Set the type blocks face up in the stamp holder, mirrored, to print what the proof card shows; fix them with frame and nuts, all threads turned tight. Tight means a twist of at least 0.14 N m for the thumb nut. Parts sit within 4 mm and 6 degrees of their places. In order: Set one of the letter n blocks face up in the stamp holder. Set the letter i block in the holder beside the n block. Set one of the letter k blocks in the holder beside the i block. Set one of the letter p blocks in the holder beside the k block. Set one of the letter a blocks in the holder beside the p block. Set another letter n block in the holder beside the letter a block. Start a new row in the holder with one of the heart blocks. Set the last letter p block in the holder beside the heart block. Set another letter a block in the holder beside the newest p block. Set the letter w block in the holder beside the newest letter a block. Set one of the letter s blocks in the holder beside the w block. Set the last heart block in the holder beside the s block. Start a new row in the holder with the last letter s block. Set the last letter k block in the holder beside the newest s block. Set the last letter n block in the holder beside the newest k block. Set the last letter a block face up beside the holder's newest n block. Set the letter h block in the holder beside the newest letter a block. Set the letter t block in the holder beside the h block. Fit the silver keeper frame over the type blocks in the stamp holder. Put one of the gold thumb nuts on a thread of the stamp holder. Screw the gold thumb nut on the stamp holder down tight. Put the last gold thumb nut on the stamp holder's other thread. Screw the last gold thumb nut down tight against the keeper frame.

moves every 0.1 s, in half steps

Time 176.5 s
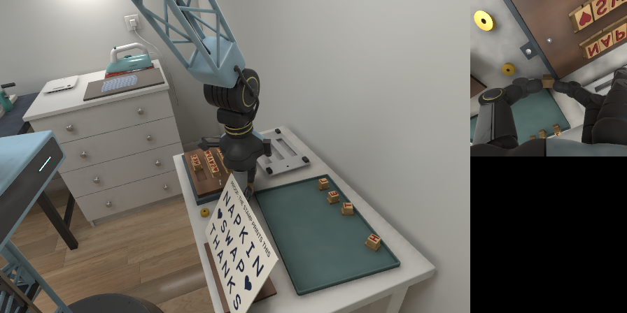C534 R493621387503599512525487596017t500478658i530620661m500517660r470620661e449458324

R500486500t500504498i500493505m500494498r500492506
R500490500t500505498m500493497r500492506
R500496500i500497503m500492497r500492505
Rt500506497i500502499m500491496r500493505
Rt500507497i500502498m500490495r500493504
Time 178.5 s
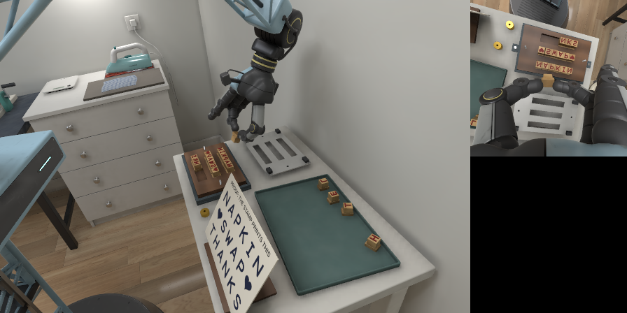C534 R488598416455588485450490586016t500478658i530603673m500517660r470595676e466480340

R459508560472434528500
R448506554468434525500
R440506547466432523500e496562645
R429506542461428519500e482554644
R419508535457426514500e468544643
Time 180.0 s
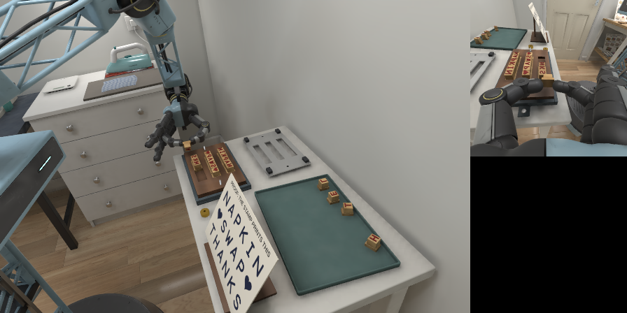C534 R449612432520530407403497478016t500478658i530603673m500517660r470595676e442503422

R500508500
hold
R500498500502500500500
R500500500
R500504500
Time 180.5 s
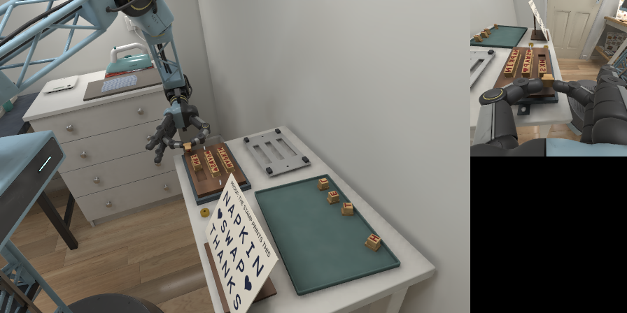C534 R449613432521531407403497478016t500478658i530603673m500517660r470595676e441503422

R498510502e493502509
R500512502e487502513
R498512504e485500513
R498510502e489502511
R498510502e489502511
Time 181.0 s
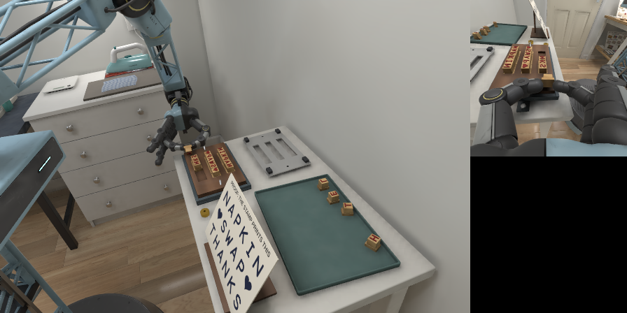C534 R449616432521531407403497478016t500478658i530603673m500517660r470595676e438504425

R500508500e493502507
R500504500502500500500
R500498498
R500496498500500500500
hold
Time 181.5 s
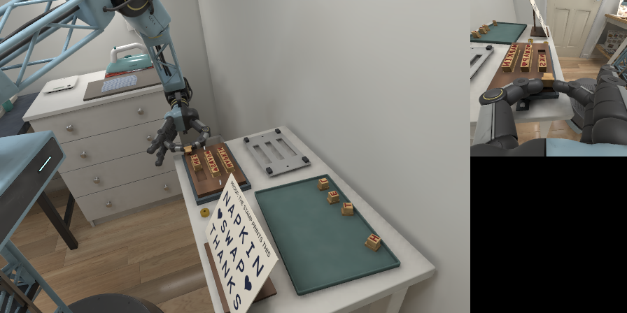C534 R449617432520531407403497478016t500478658i530603673m500517660r470595676e437504426

hold
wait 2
Rt500503498i500503498m500495498
Rt500501500i500501500m500499500e489492507
Rt500499500m500501500
R498498502
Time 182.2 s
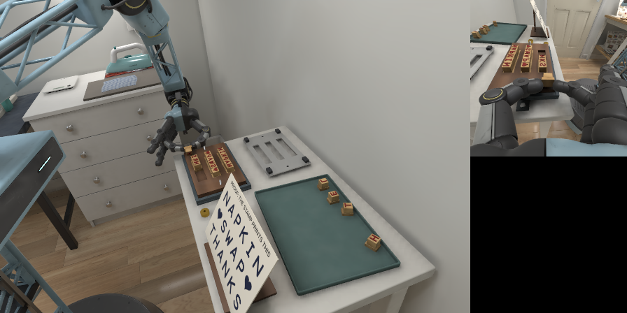C534 R449617432521531407403497478016t500478658i530603674m500517661r470595676e436503427

R499498510t500498500i500500501m500502500e489500509
R496490522t500497500i500507495m500504500r500510495e473492518
R491474539t500494500i500512491m500507500r500519490e450480530
R490460545i500516488m500507500r500522486e437470533
R491470531e454478522
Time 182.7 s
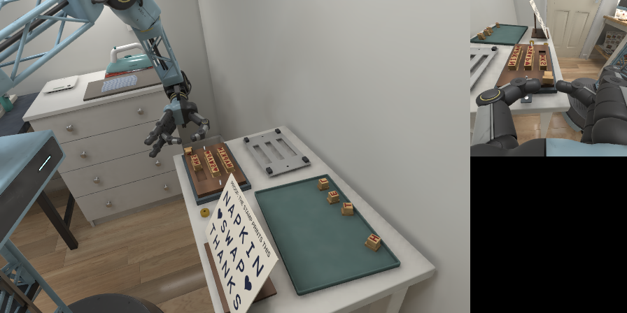C534 R447612439520531407403497478028t500473658i530610669m500524661r470613667e427500432

R497486512i500510492r500510492e481490508
Rr500511491e494498502
Ri500505496
Ri500505496r500505496
Rt500503500i500509492m500497500
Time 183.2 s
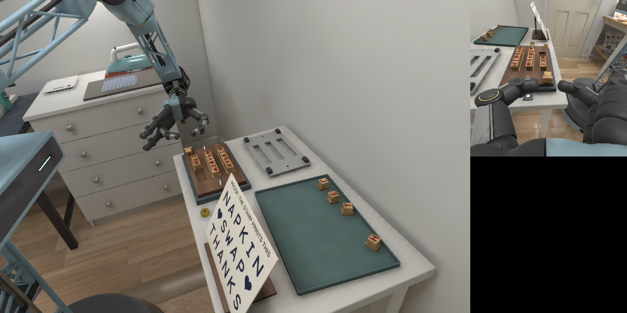C534 R447610441520531407403497478032t500471658i530617663m500526661r470624658e424498434

R500494500t500506500m500494500
R500488500i500504496r500501499e486486501
R500484498506500501500t500500499m500498499e478470500
R500484494512498505500t500502498i500502498m500495497r500500499e483454487
R503486488531496509500t500501500i500504496m500500499r500502498e500422456
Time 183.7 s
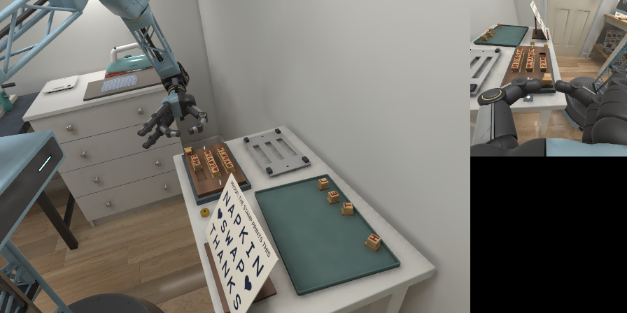C534 R447608441521535408403497477022t500475657i530620661m500520660r470622659e421493433

R506490479547496514500t500500499i500504496m500497499r500502498
R508490475557496515500t500502499i500501499m500495498r500501499
R508490475562496517500t500501500i500505496m500501501r500505496
R508492475562498517500t500501501
R510492473559498515500i500505496r500505496
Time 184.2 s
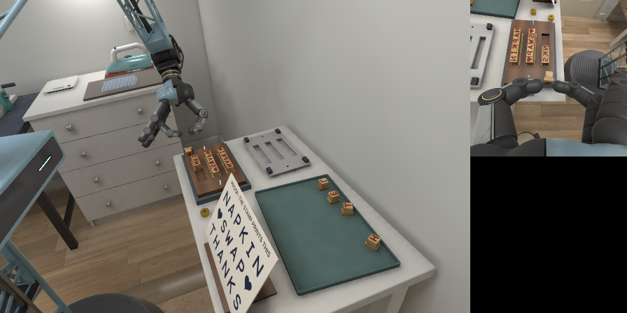C534 R449607435517574435404497472018t500477657i530621660m500519659r470622660e425466409

R510494473557498515500i500504496r500504496
R508494475558498517500i500502498r500502498e498418378
R508496473560498517500e482422385
R508498471562498517500e475430392
R508498475553500516500e490450401
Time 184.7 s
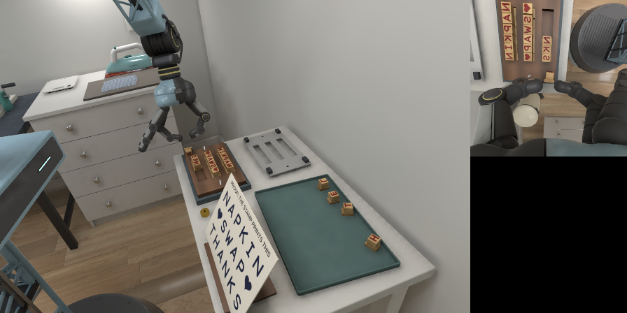C534 R450607430506598479405499468020t500477658i530625657m500520660r470625657e423446380

R510500479543500512500
R507506489527500508500
R504512496
R500512500504500502500
R500512500
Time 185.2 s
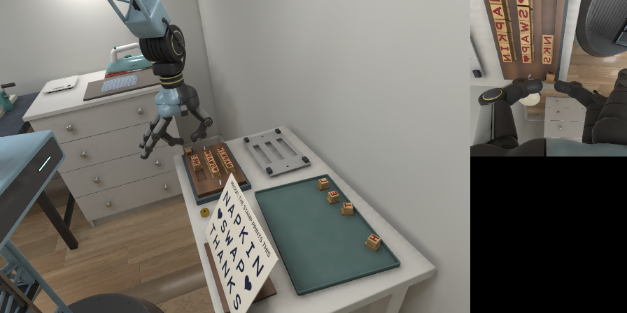C534 R451608428501600500405501468020t500477658i530625657m500520660r470625657e425443369

hold
hold
hold
hold
hold
hold
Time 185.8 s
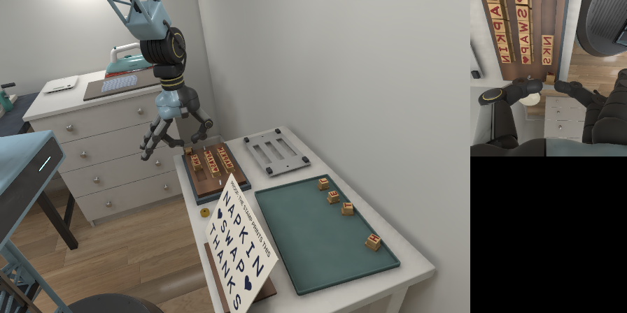C534 R451609428501600500405501468020t500477658i530625657m500520660r470625657e425443369

hold
R494510500500512500500
R488518501500522500500
R490524501500518500500
R496522500
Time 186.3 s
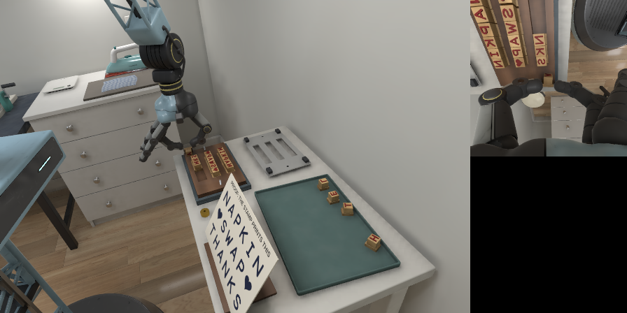C534 R450613428501600500402501479020t500477658i530625657m500520660r470625657e425444372

R500518498
R500514500
R500510500
R500508500t500502500m500499500
Rt500505500m500495500
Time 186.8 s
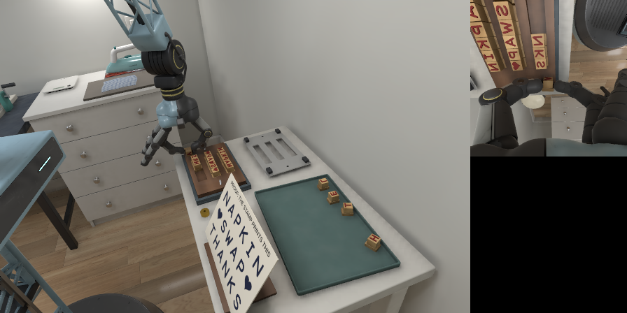C534 R450616428500600500402501479019t500478658i530625657m500520660r470625657e427446375

Rt500505500
Rt500504500m500495500
Rt500499500m500499500
Rt500501499i500498502m500496498r500498502
Ri500494505r500494505
R500498500t500503499m500495498r500493506
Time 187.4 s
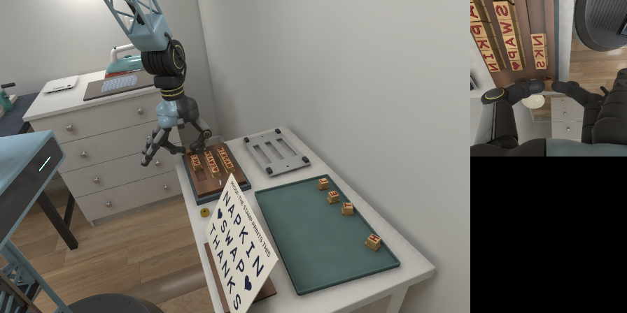C534 R449616428501600500402501479011t500481658i530623659m500515660r470623658e427446375

R500494500i500495504r500494505
R500488500t500504498i500493505m500495498r500493505
R500486498i500492506m500494497r500494505
R500490498t500505498i500492506m500493497r500493505
Rt500506497i500492505m500492496r500494504
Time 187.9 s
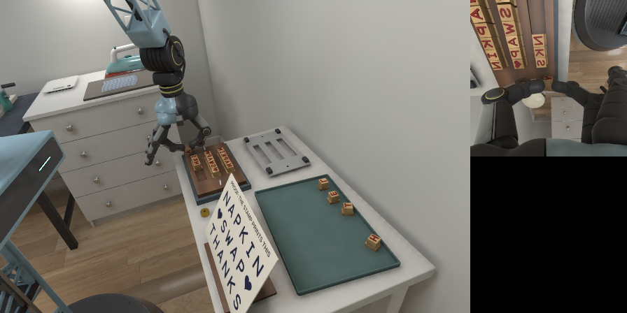C534 R449614428501600500402501479011t500481658i530612667m500515660r470613666e426445373

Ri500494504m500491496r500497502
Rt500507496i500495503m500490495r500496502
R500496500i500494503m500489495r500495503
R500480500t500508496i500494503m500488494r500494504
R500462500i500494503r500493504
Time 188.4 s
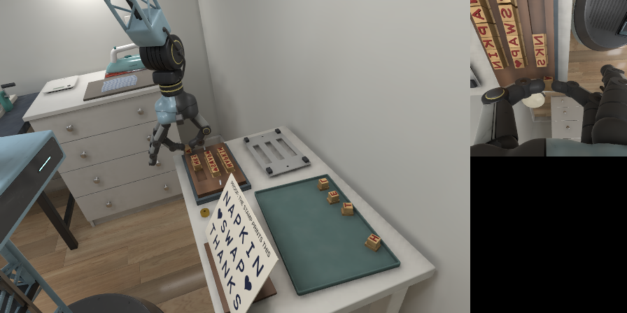C534 R450612428501600500402501479010t500481658i530602673m500515660r470605671e425444372

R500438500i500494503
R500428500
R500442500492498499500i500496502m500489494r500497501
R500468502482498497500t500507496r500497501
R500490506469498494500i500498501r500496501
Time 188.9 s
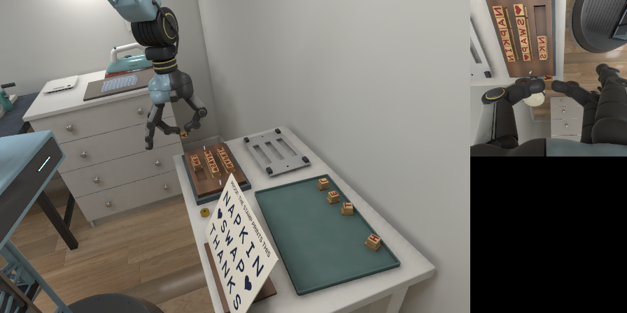C534 R449599428502600497402501478010t500481658i530596676m500515660r470599675e418438367

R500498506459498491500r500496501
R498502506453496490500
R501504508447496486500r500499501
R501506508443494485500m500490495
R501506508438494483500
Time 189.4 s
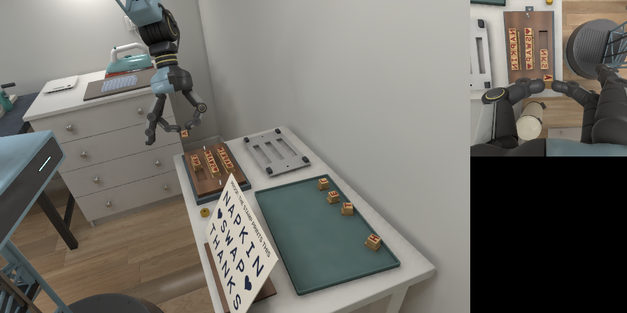C534 R450598428511590457403500474010t500481658i530595676m500515660r470595676e418447389

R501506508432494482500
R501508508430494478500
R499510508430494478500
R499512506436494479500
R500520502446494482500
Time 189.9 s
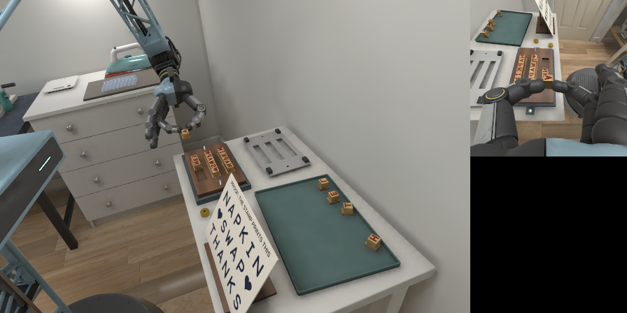C534 R451599429525550417405499470010t500481658i530595676m500515660r470595676e417471420

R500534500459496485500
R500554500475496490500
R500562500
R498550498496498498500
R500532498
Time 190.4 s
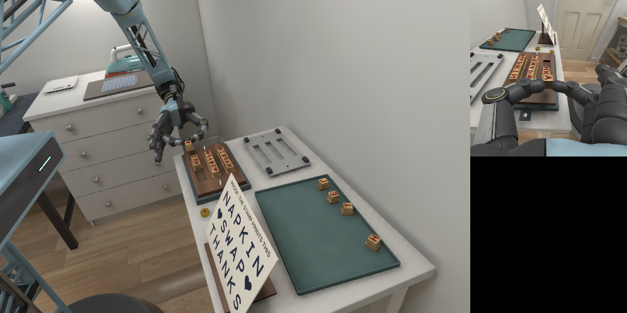C534 R451610429530531410405499468010t500481658i530595676m500515660r470594676e417489433

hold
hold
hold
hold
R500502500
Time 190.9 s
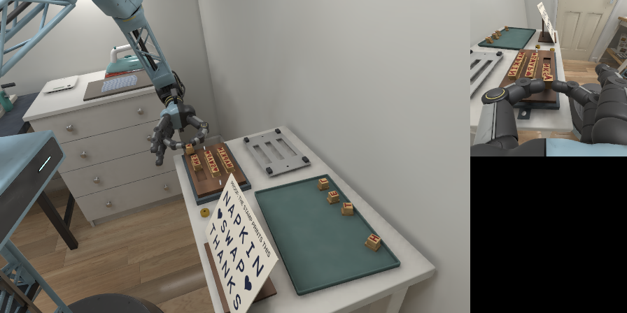C534 R451612429530531410405500468010t500481658i530595676m500515660r470594676e417491434

R500506500
R498510500
R498512498
R498512498502502500500
R500512500
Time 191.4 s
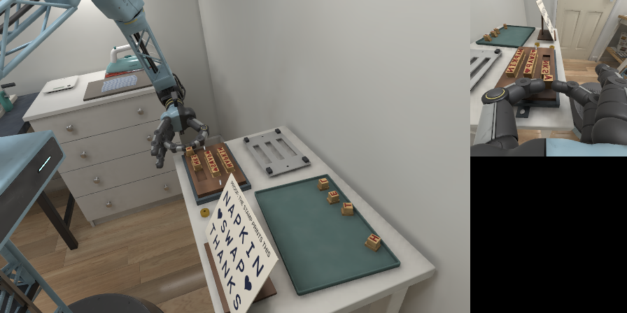C534 R450614429530531410405500469010t500481658i530595676m500515660r470595676e418492435

R500508500
hold
R500498500
hold
hold
R500500498
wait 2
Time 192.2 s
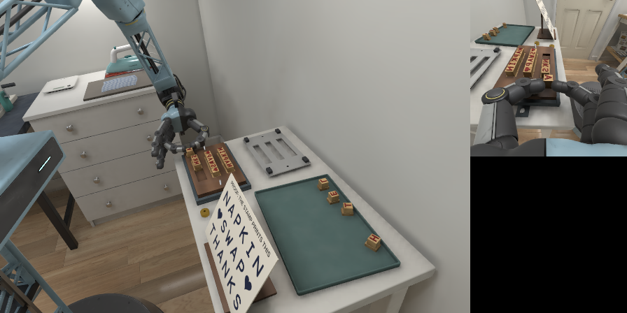C534 R450615429530532410405500469010t500481658i530595676m500515660r470595676e418493435

R500500500500500498500t500505498m500493497
Rt500501499m500498499
R500500500498498498500t500499500m500501500
R498498500
R495496510500500500500t500498500m500502500
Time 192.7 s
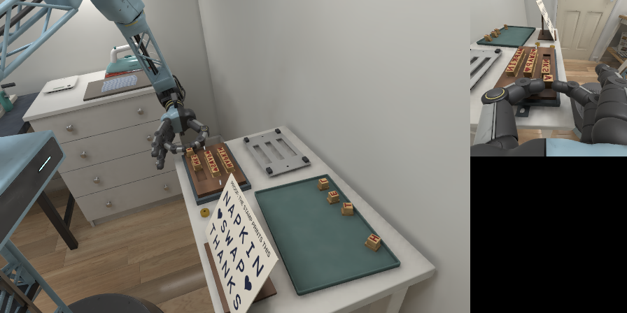C534 R450615429531530410405501468011t500481658i530595676m500515660r470594676e418494435

R492488523t500496500i500511494m500504500r500511494
R489474537t500494500i500519489m500507500r500517491
R486462543t500494500i500523486m500507500r500517490
R488468529i500518488r500516489
Ri500511492r500514489
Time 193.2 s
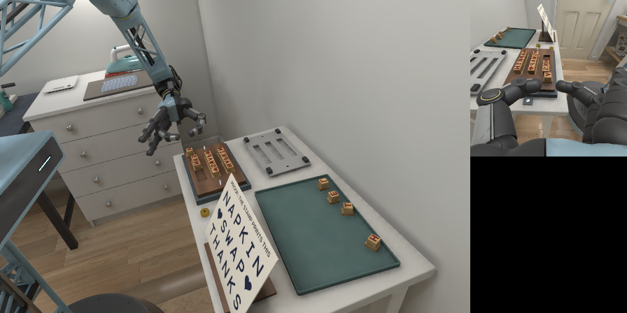C534 R448609437530531410405501468026t500475658i530620661m500523660r470615664e415491436

Rt500499500i500505495r500511492
Ri500503497
R500498500t500503500m500498500r500503498
R502492500502500500500t500502500m500498499
R502486498508500501500t500504499i500503498m500495498r500499501
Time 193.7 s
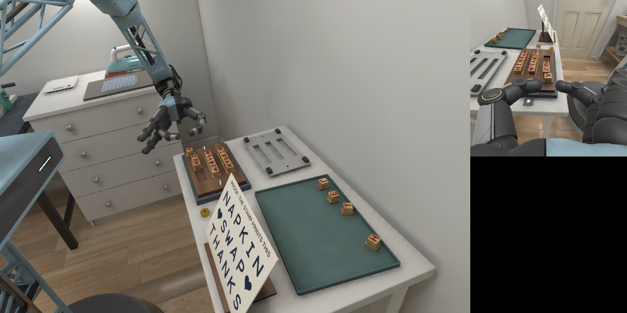C534 R448608437530532410405501468023t500476658i530621661m500522660r470624657e415491436

R503478492525500508500t500502500i500504496m500497500r500500499
R505476488541500515500t500501499i500503497m500497499r500500499
R507478483554502518500t500504498i500497502m500494497r500497502
R507486483560502519500t500499500i500501499m500500501r500503497
R508490481562502521500t500501500i500500501m500497500r500504496
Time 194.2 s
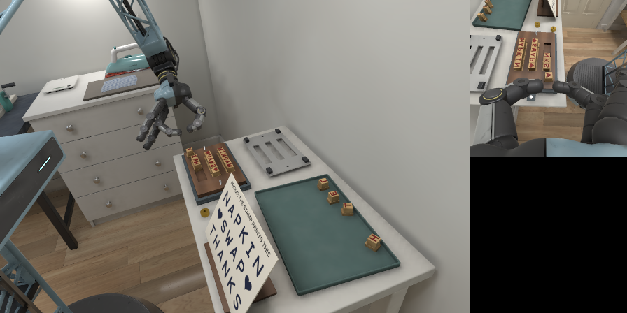C534 R449605435525563427405501469015t500479657i530622659m500517658r470618663e418469417

R508492479562500523500t500500501i500503498m500503502r500509492
R510494477562500525500e496404378
R508496479562500525500r500505496e475410390
R508496479564500525500r500504496e469422396
R508498479564500525500r500502498e484438399
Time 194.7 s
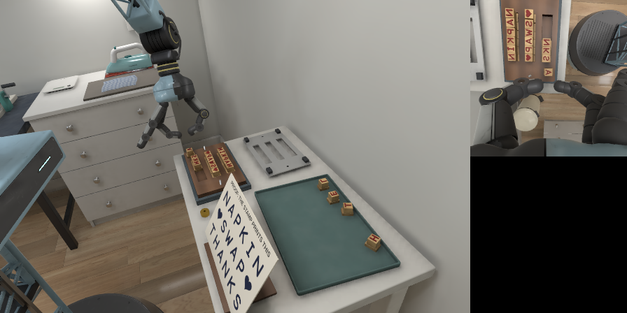C534 R450605430507597475405499469018t500478658i530624657m500519660r470624657e416446389

R510506481554500522500r500501499e507464413
R509514487539500515500
R505518494523500508500
R502514496e528508476
hold
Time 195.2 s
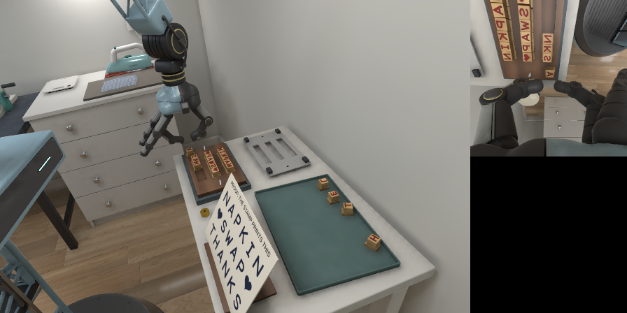C534 R451607429499600498405498468018t500478658i530625657m500520660r470625657e420441375

R500504500500500502500
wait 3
R500500500
hold
hold
R499510492500494500500
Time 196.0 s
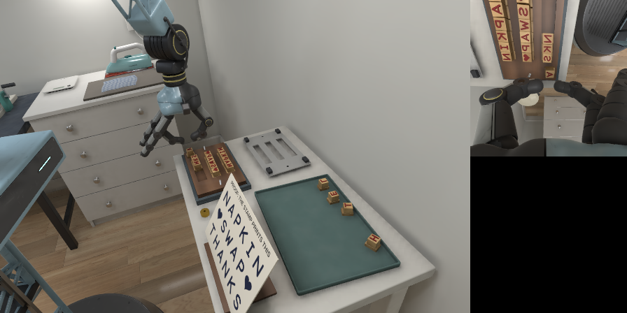C534 R451608429498600498405498468018t500478658i530625657m500520660r470625657e421442374

R499520484500490502500
R499524486500492502500
R500520494
R498518500
R500514500
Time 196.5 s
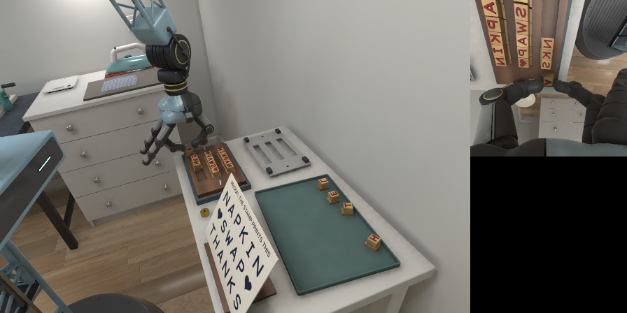C534 R451613427497600498407497464018t500478658i530625657m500520660r470625657e424445375

R500510498
R500506498t500502500m500498500
Rt500505500m500495500
R500502500
Rt500504500m500495500
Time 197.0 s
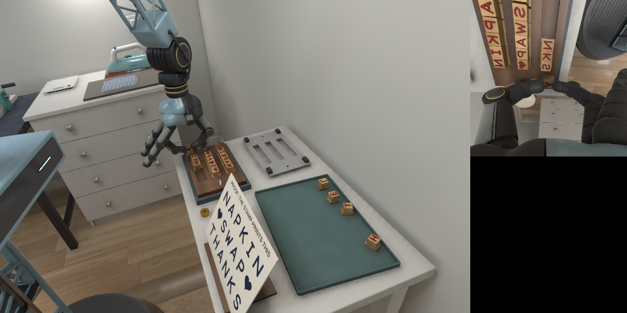C534 R451614426497600498407497464011t500482658i530625657m500516660r470625657e425445376

Rt500500499m500498499
Rt500501498i500498502m500495497r500496504
R500498500t500502498i500495504r500493506
R500484500t500504498i500493506m500494497r500493506
R500468500i500494505m500493497r500494505
R500456498500502500500t500505498i500492506r500493505
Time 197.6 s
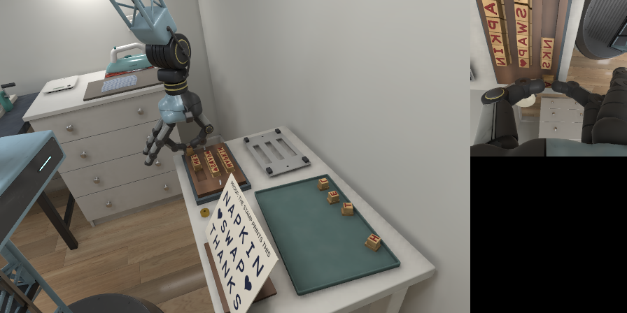C534 R451613427497600498407497464011t500481658i530619662m500515660r470618662e424444374

R500456498500508500500m500492496
R501472494500524502500t500506497i500494504m500491496r500494504
R503490490500544502500i500493504m500490495r500493505
R507500485500566504500t500507496i500493505m500489495r500492505
R509500483500580504500t500508496i500492505r500493504e485494509
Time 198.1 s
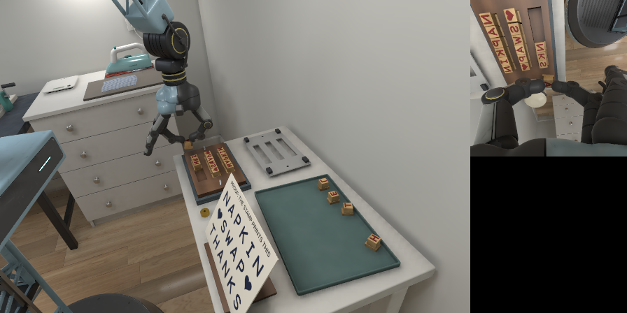C534 R452606425496600500400496493010t500481658i530608670m500515660r470607670e419440371

R510500479500588504500i500492504m500488494
R508500477500590504500i500496502r500495503
R508500477500590504500i500496502r500494503
R508500477502590504500i500495502
R508500479502590504500
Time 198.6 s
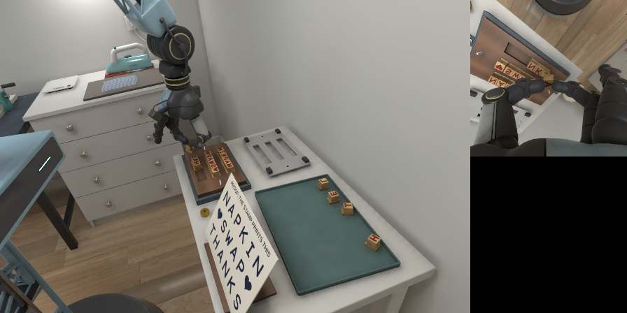C534 R454606419494600505426492567010t500482658i530599674m500515660r470598675e416438372

R508500479504590504500i500496502m500489494r500497501
R508498479504590502500e478490504
R508500477504590502500e475490508
R506500479504590502500
R506500479504590500500
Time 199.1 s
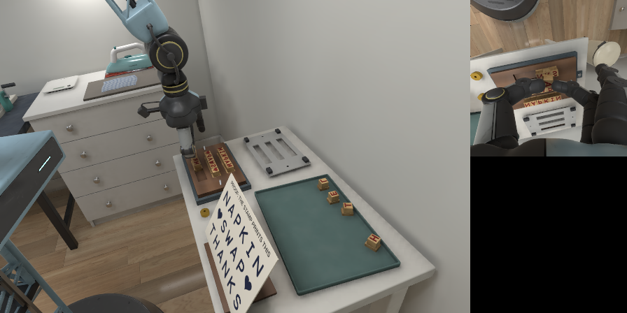C534 R456606414500599512498488599010t500482658i530595676m500515660r470595676e410436373

R506500479504590498500
R506500479502590498500
R506502479502588498500
R506502481502586498500
R505502484502582498500e458502548
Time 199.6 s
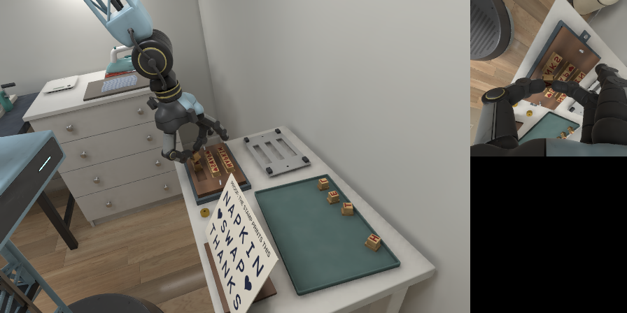C534 R458606408511599511570484570010t500482658i530595676m500515660r470595676e403435378

R507502485502576496500e456506554
R503508490500558496500
R501516492500538498500
R502518496500518500500
R502514498498506500500
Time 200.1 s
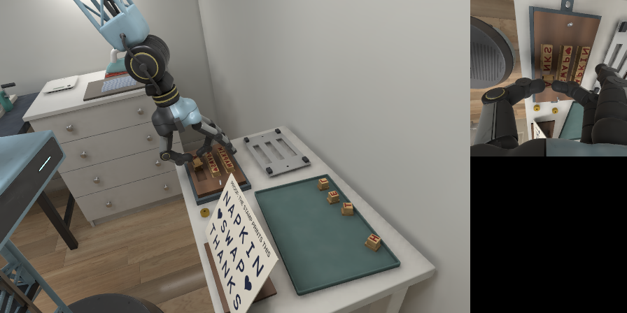C534 R460608406517598506593482532010t500482658i530595676m500515660r470595676e398437388

R500508500498500498500
hold
R500500498500500500500
hold
hold
